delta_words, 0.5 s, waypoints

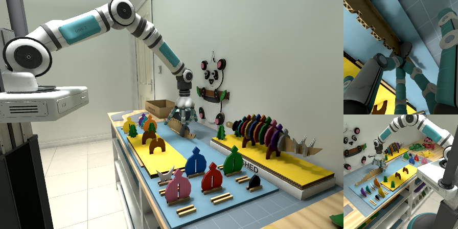R 69 274 983, 1 100 1, 40 0 -91, 3, tips 0 -8 145, 89 -29 145, 6 8 146, -6 8 146, -100 -32 140. Base. Camera 371, 0 22 97, 100 1 0

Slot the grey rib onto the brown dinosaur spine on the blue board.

R down 11 near 1 tipaway 0 open 2t500520486i500500500m489484487r511485488l500500500
